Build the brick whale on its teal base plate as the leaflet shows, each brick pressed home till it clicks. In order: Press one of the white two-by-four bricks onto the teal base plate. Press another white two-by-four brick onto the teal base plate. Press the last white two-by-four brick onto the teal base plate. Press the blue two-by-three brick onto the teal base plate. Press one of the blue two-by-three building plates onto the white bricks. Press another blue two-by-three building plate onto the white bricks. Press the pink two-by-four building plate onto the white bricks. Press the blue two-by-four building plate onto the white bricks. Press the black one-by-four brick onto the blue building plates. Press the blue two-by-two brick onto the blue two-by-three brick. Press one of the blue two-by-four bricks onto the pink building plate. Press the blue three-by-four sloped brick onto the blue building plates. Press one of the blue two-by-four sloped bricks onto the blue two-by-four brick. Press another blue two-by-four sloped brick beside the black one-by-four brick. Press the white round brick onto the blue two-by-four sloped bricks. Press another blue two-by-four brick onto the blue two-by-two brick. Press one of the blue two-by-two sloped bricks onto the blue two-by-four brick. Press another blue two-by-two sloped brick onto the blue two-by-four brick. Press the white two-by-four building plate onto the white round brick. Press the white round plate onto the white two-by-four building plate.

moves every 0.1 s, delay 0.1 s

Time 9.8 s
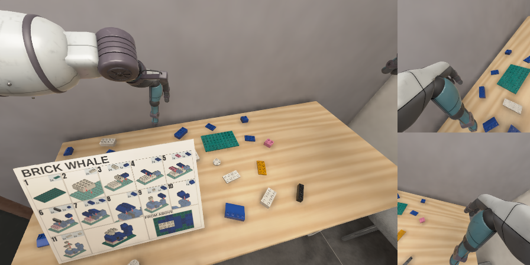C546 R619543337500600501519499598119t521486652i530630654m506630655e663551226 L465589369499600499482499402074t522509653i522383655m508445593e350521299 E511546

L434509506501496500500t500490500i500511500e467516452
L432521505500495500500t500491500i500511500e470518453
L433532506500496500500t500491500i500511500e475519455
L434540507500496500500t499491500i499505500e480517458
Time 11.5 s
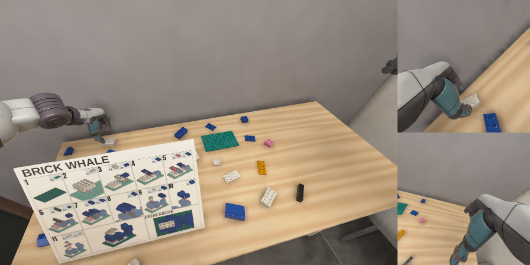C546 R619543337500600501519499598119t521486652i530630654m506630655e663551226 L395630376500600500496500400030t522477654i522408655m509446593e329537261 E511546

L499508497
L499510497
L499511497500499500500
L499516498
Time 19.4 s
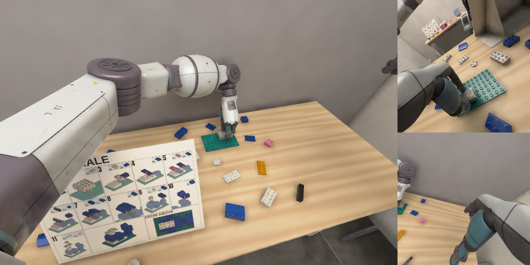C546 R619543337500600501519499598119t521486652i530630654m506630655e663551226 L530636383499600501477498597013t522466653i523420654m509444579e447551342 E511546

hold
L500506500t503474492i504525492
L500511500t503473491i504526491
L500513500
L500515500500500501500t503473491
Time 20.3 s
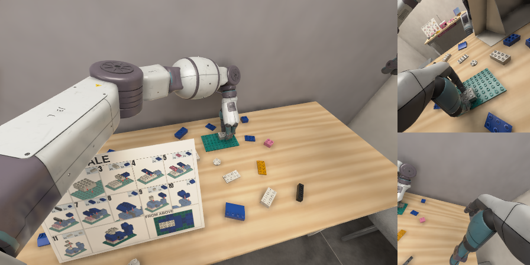C546 R619543337500600501519499598119t521486652i530630654m506630655e663551227 L530637384499600502477498597013t522466653i524421654m509444579e448553343 E511546

L499507500
hold
L499507500
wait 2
L499504500
L499501500t501479494i502520494
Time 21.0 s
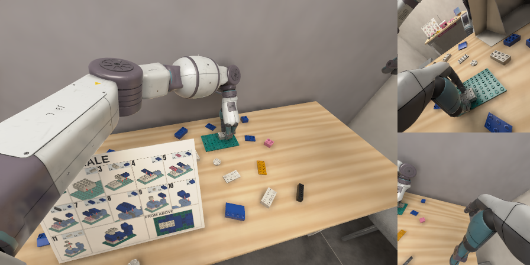C546 R619543337500600501519499598119t521486652i530630654m506630655e663551227 L530637383499600502476498597013t523466653i524421654m509444579e448551343 E511546

L499500500t500493498i500507498
Lt500501500i501500500
Li501500500
L500501500t501500500i501500500
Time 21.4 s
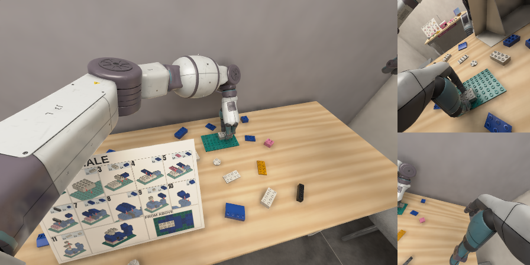C546 R619543337500600501519499598119t521486652i530630654m506630655e663551226 L530637383498600502477498597015t522467653i523420654m509444579e448551342 E511546

Lt501500500i500499500
Lt500502500i500497500
Lt500503500
hold
Lt500501500m500501503
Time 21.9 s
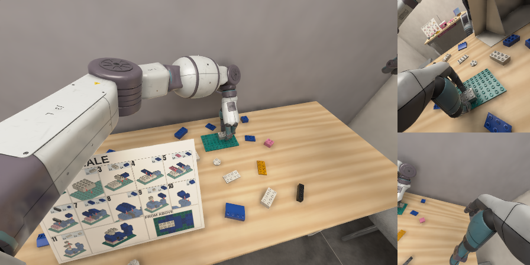C546 R619543337500600501519499598119t521486652i530630654m506630655e663551226 L530637383498600502477498597019t523470653i524417654m509444579e448551342 E511546

L500498500t499500500i499498500m500501507
L500491500m500500507
L499484499t499501500i498497500m500500508
L494478496t499505500i498494500m500500507
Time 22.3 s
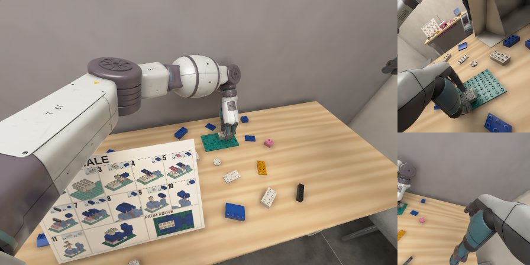C546 R619543337500600501519499598119t521486652i530630654m506630655e663551226 L530635383498600502477498597021t522471653i523415655m509445585e447550342 E511546

L487477490500498500500t500508500i499491500m500501505e474484502
L474485482500496499500t500510500i499489500m500500502e455486500
L463494473499495499500t500511500i499489500m500500502e441492496
L455500468498494499500t500510500i500491500e435496492
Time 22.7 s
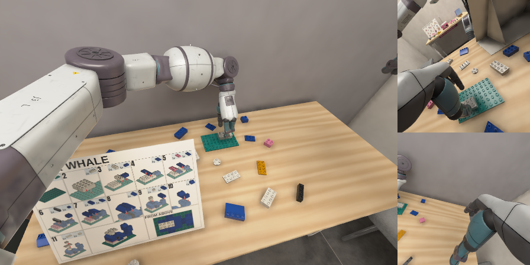C546 R619543337500600501519499598119t521486652i530630654m506630655e663551226 L524627379498600503474497597032t521478653i522405655m509445591e435545343 E511546

L454501466498494499500i500494500e436496488
L458501469498494499500e443497486
L464501473498495500500e453498486
L471505478498496500500e464501488
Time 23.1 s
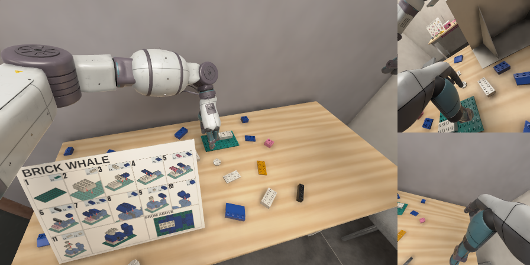C546 R619543337500600501519499598119t521486652i530630654m506630655e664551226 L508627366499600502467498594046t521488653i521397655m509445593e409542338 E511546

L477508483499497500500e472503489
L485511489499498500500e482505492
L491511494e490505495
L496509497e498504499
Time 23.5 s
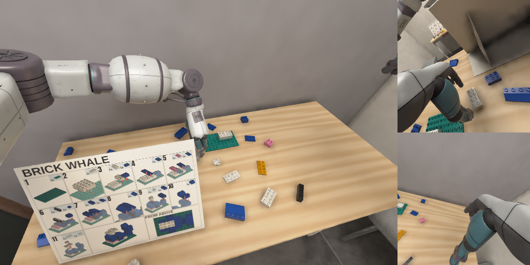C546 R619543337500600501519499598119t521486652i530630654m506630655e663551226 L495630357500600501461499592047t522488653i521396655m509445593e396543334 E511546

hold
hold
hold
hold
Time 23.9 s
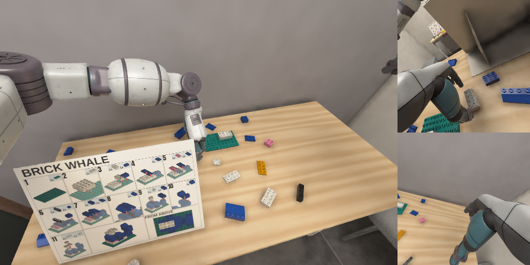C546 R619543337500600501519499598119t521486652i530630654m506630655e663551226 L494632356499600500461500592047t521488653i521396655m509445593e396544333 E511546

L498502499
L497504498500500499500
L496505498
L496505498
L497509499
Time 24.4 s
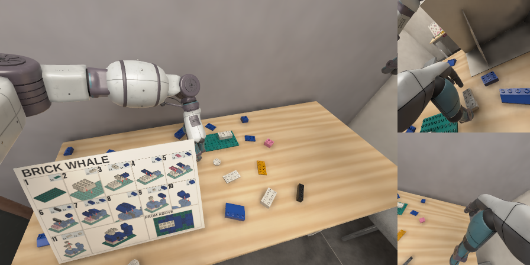C546 R619543337500600501519499598119t521486652i530630654m506630655e663551226 L493633356500600500461500592047t521488653i521396655m509445593e394545333 E511546

L499512500
L500511500
L500508500
L500504500
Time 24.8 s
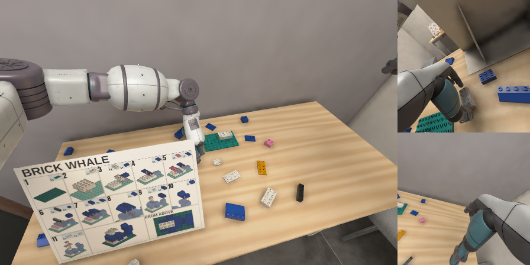C546 R619543337500600501519499598119t521486652i530630654m506630655e663551226 L493638356500600500461500592047t521488653i521396655m509445593e394547333 E511546

L500501500
hold
hold
Lt500494500i500503500
Lt500493500i500505500
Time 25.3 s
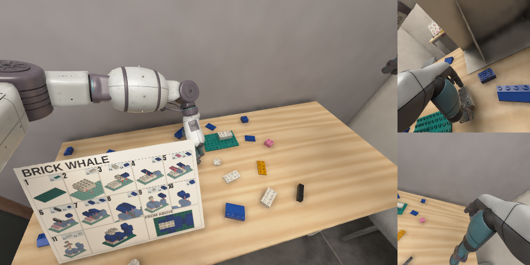C546 R619543337500600501519499598119t521486652i530630654m506630655e663551226 L493639356500600500461500592047t521488653i521396655m509445593e395548333 E511546

Li500505500
Lt500495500i500505500
Lt500501500i500501500
Lt500490499i501511499m500500498
Lt501479497i502521497m500501496
Lt502471495i504527495
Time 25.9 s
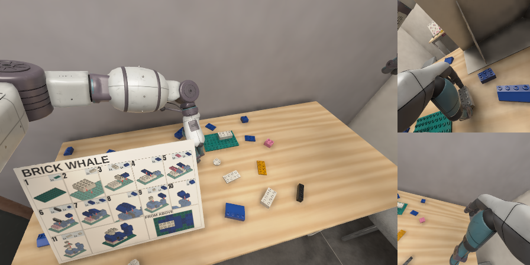C546 R619543337500600501519499598119t521486652i530630654m506630655e663551226 L493639356500600500461500592038t521482653i521402655m509445593e395548333 E511546

L500496500m500500496
L500488500500499500500t502470494i504529494m500500496e498491500
L503478501500497500500m500500496e497486500
L507470503500493500500m500500496e495485499
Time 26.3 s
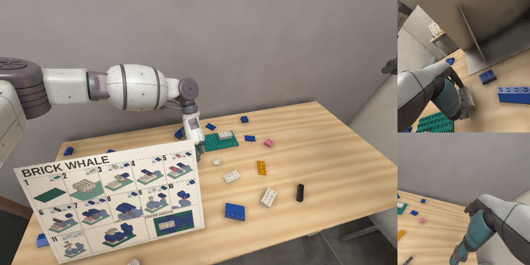C546 R619543337500600501519499598119t521486652i530630654m506630655e663551226 L493636356500600500461500592036t521480653i522403654m509446587e394546332 E511546

L514472506500486500500e497488500
L522482510500478500500t503471494m500500496e497493499
L528493513499471499500e501497501
L532498516499467499500m500500496e500497500
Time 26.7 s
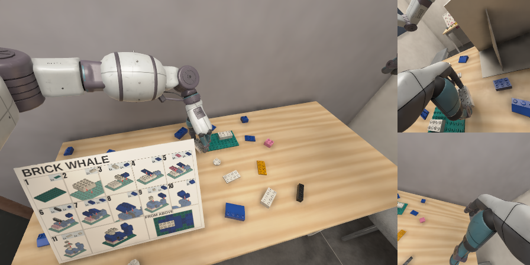C546 R619543337500600501519499598119t521486652i530630654m506630655e663551227 L500625359500600500438500579035t521480653i521403654m509446582e393541333 E511546

L534500516500465499500e502496501
L535500516501465499500m500499498e504492502
L534500515501465499500e506488503
L533500515501467498500e511483505
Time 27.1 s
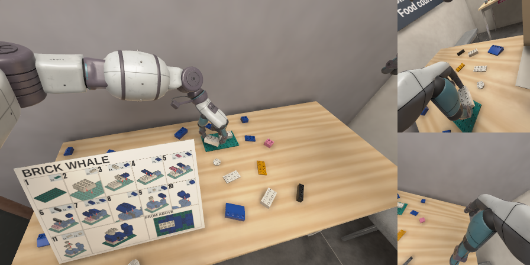C546 R619543337500600501519499598119t521486652i530630654m506630655e663551226 L515626366499600499407499538036t521480653i521403654m509445579e395539334 E511546

L530500513501470498500e514478506
L526500511501474498500e517473506
L522501509501478499500e520473506
L518501508501482499500e520474505
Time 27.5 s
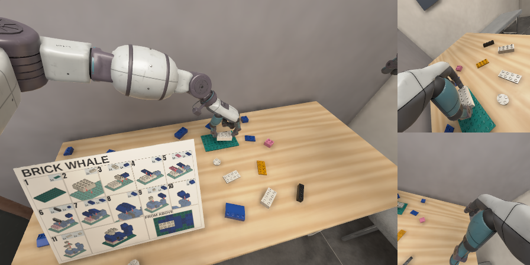C546 R619543337500600501519499598119t521486652i530630654m506630655e663551226 L527625371500600500400500496036t521480653i521403654m509445579e401530336 E511546

L513510505501487499500e520482505
L509518504501491499500
L505521502500495500500
L502516502
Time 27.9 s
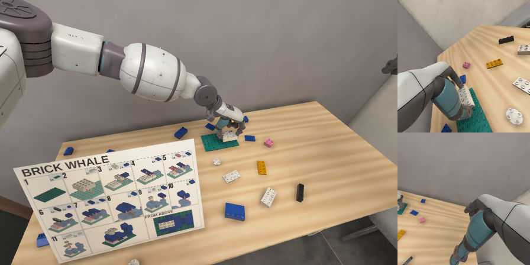C546 R619543337500600501519499598119t521486652i530630654m506630655e663551227 L531629373501600500402501479036t521480653i521403654m509445579e410522338 E511546

L500510501501499500500
L500505500
hold
L500501500
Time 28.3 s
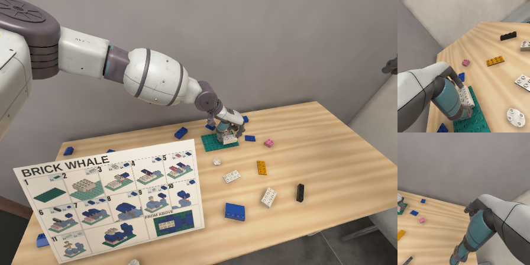C546 R619543337500600501519499598119t521486652i530630654m506630655e663551227 L532634374501600500403501477036t521480653i521403654m509445579e412523339 E511546

hold
hold
hold
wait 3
L499501502499500501500
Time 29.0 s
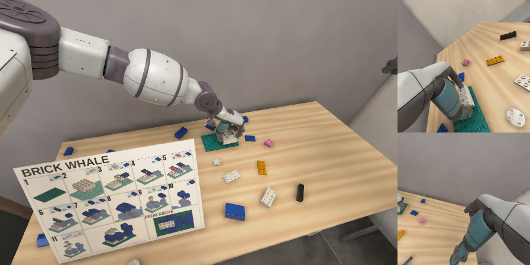C546 R619543337500600501519499598119t521486652i530630654m506630655e663551226 L532634374500600501403501477036t521480653i521403654m509445579e412523339 E511546

L498502504499501501500
L498502504500501501500
L498502503500500501500
L499502502500500501500
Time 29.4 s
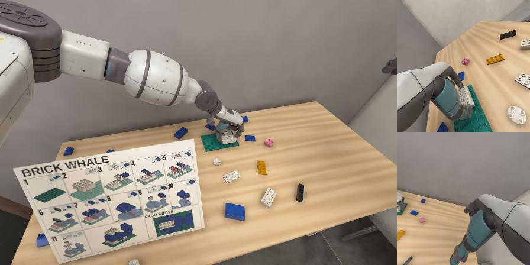C546 R619543337500600501519499598119t521486652i530630654m506630655e663551226 L531635375499600500402499478036t521480653i521403654m509445579e412525339 E511546

L499503501
L500504501
L500505501
L500504500
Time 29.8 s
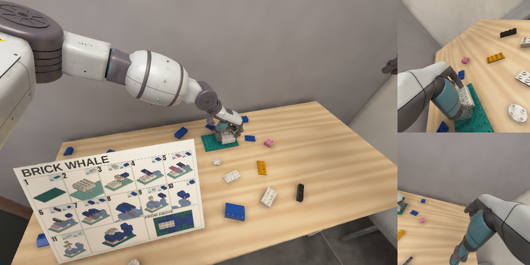C546 R619543337500600501519499598119t521486652i530630654m506630655e663551226 L531636376498600500402498478036t521480653i521403654m509445579e412526339 E511546

hold
hold
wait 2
L500507500e504500501
L500511500
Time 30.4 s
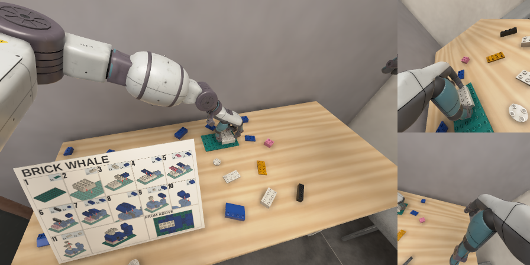C546 R619543337500600501519499598119t521486652i530630654m506630655e663551227 L531637376499600500402499478036t522480653i521403654m509445579e413526339 E511546

L499513499
L499516499
hold
hold
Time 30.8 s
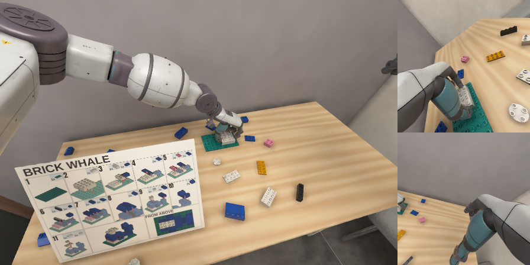C546 R619543337500600501519499598119t521486652i530630654m506630655e664551227 L531638376499600500403499478036t521481653i521403654m509445579e414527340 E511546

L499510500
L499507500
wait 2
L499507499
hold
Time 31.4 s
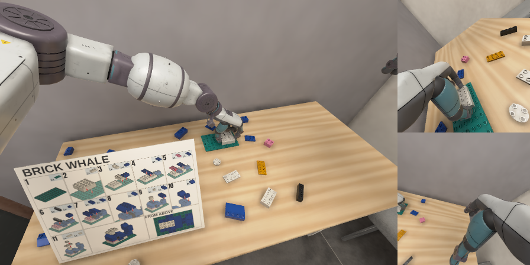C546 R619543337500600501519499598119t521486652i530630654m506630655e663551227 L531638376499600500402499478036t522481653i521404654m509445579e413527340 E511546

hold
L499504499
L499501499t501478497i503521497
L499500500t500492499i501507499
Lt500501500i500499500
hold
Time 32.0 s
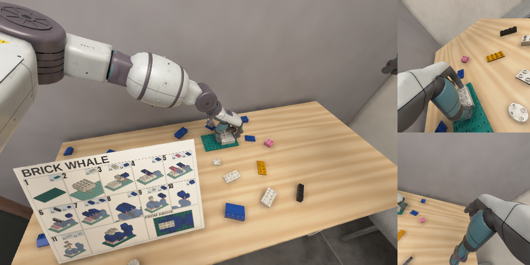C546 R619543337500600501519499598119t521486652i530630654m506630655e663551226 L531638376498600500402498478037t521481653i521402654m509445579e413527339 E511546

Lt500501500
Lt500501500i500501500
Lt500503500i500498500
Lt500505500i500495500m500501504
Lt500504500i500495500m500501508
Lt500502500i500498500m500502509
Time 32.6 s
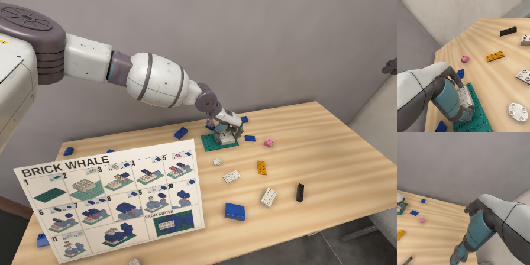C546 R619543337500600501519499598119t521486652i530630654m506630655e663551226 L531638376498600500402498478044t521486653i521398654m509446581e413527339 E511546

L500499500m500500508
L500492499t500499500m500499506
L501484499500501500500t500501500i500499500m500499504
L503477495500506500500e495492498
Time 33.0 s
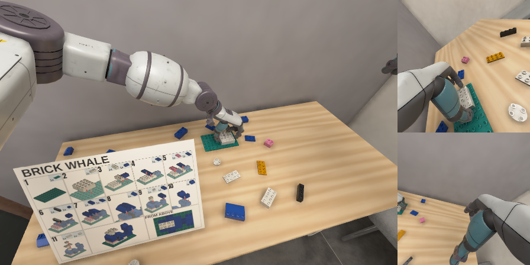C546 R619543337500600501519499598119t521486652i530630654m506630655e663551226 L531635375499600500402498478045t521487653i521397654m509446591e412526339 E511546

L504475490500511500500t500501500m500500501e493499498
L508483482500519500500e496515500
L511495475500527501500e501529502
L515501471499532501500e508533503
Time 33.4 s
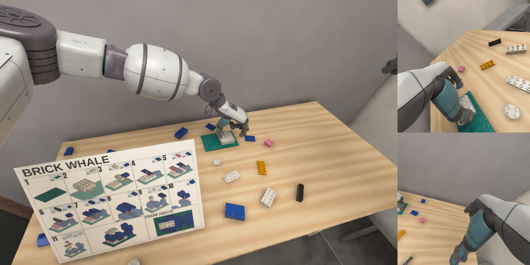C546 R619543337500600501519499598119t521486652i530630654m506630655e663551227 L533627371498600501400498495047t521488653i521396654m509446592e410526339 E511546

L516501469499535500500m500500501e515529504
L517501467499536500500e523524505
L517501466499536500500e530520506
L517500466500536500500e534516506
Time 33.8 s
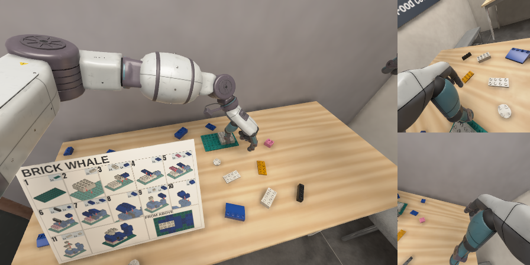C546 R619543337500600501519499598119t521486652i530630654m506630655e663551226 L540627356499600501413499550047t521488653i521396654m509446593e416538340 E511546

L517501466500536501500e537514505
L517502466499536501500e543510505
L518501467499536501500e546505504
L517501467500536501500e546505502
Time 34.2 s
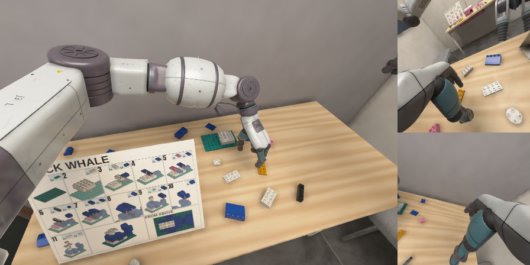C546 R619543337500600501519499598119t521486652i530630654m506630655e663551226 L547627342500600501451499587047t521488653i521396654m509446593e431544342 E511546

L517501466500536501500e548503500
L517501466500536501500e551501499
L517501466500536502500e550501496
L516501468501534502500e548499495
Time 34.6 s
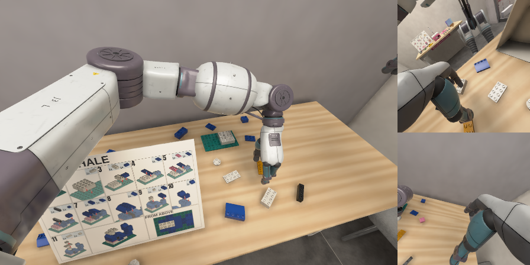C546 R619543337500600501519499598119t521486652i530630654m506630655e663551227 L553627329501600501496499600047t521488653i521396654m509446593e450545343 E511546

L515501471501531501500e544496494
L513501474500528501500e539498493
L511500478500524501500e532497493
L508505482500519501500e527500493
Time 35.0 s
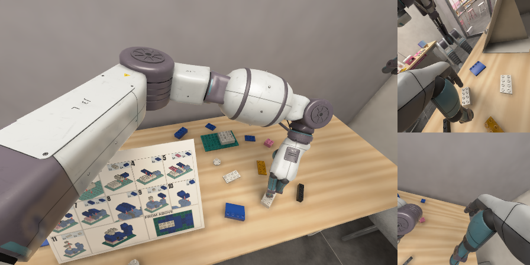C546 R619543337500600501519499598119t521486652i530630654m506630655e663551227 L560627316501600500546499589047t521488653i521396654m509446593e468545340 E511546

L507509486500514501500
L505510491500509500500
L502511494500505500500e506514497
L501507498501503500500e503512498
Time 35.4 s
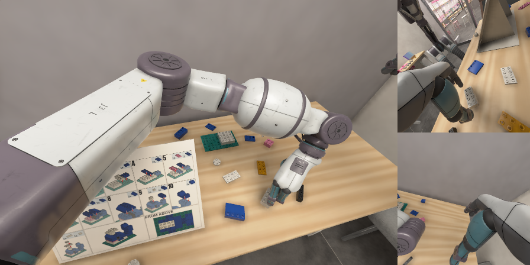C546 R619544337500600501519499598119t521486652i530630654m506630655e663551226 L562631310500600500562500578047t521488653i521396654m509446593e477546338 E511546

Le501505499
hold
hold
hold
